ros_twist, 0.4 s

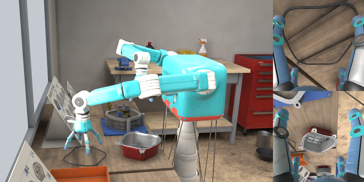R 309 93 1026, 4 25 -97, -57 80 18, 126, tips 0 -73 124, 73 0 123, 0 73 123, -72 0 123. L 606 312 884, -1 1 -100, 23 -97 -1, 126, tips 0 77 120, 77 0 120, 0 -77 120, -77 0 120. Base. Camera 600 1528 1469, -18 -95 -26, -98 17 3

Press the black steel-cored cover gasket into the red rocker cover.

right_twist: {linear: {x: 0.000, y: 0.000, z: 0.000}, angular: {x: 0.00, y: 0.00, z: 0.00}}
right_gripper: {position: 0.126}
right_thumb: {thumb_x: 0.000, thumb_y: 0.000, thumb_z: 0.000}
right_index: {index_x: 0.000, index_y: 0.000, index_z: 0.000}
right_middle: {middle_x: 0.000, middle_y: 0.000, middle_z: 0.000}
right_ring: {ring_x: 0.000, ring_y: 0.000, ring_z: 0.000}
left_twist: {linear: {x: -0.004, y: -0.001, z: -0.072}, angular: {x: 0.00, y: 0.00, z: 0.02}}
left_gripper: {position: 0.126}
left_thumb: {thumb_x: 0.000, thumb_y: 0.000, thumb_z: 0.000}
left_index: {index_x: 0.000, index_y: 0.000, index_z: 0.000}
left_middle: {middle_x: 0.000, middle_y: 0.000, middle_z: 0.000}
left_ring: {ring_x: 0.000, ring_y: 0.000, ring_z: 0.000}
cmd_vel: {linear: {x: 0.000, y: 0.000}, angular: {z: 0.000}}
